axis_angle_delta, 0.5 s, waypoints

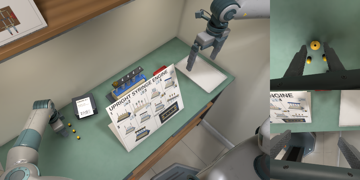R 482 -201 366, 0 0 -100, 0 -100 0, 128. L 649 487 34, 0 0 -100, 98 17 0, 44. Base. Camera 138 333 977, 49 -27 -83, -49 -87 0

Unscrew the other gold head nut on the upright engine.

right position: 0.0 0.0 0.0; rotation: 0.63 -0.77 -0.09 0.1
left position: -2.5 -9.7 16.4; rotation: 0.00 -0.01 -1.00 34.0
base: 0.0 0.0 0.0
